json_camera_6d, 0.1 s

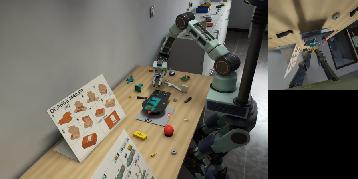R 149 -40 1528, -21 76 -61, 97 8 -24, 23. Base. Camera 865, -4 -86 -50
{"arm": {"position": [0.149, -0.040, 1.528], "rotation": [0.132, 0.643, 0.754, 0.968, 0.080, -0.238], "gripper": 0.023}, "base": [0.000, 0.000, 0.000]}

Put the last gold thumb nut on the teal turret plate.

{"arm": {"position": [0.144, -0.012, 1.481], "rotation": [0.135, 0.645, 0.752, 0.966, 0.083, -0.245], "gripper": 0.000}, "base": [0.000, 0.000, 0.000]}
